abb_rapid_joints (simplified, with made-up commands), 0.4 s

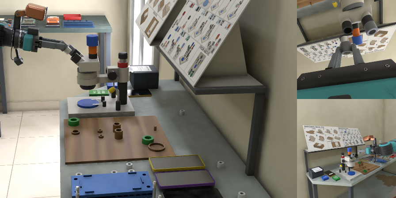R joints -48 -18 125 -88 65 105, 536 231 261, 94 -31 -16, 31 95 0, 29. Camera 51 -1216 637, 47 81 -35, 87 -49 4
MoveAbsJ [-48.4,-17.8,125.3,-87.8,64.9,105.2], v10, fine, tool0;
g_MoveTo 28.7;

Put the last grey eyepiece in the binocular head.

MoveAbsJ [-49.0,-15.9,125.7,-90.7,66.1,108.4], v50, fine, tool0;
g_MoveTo 19.6;
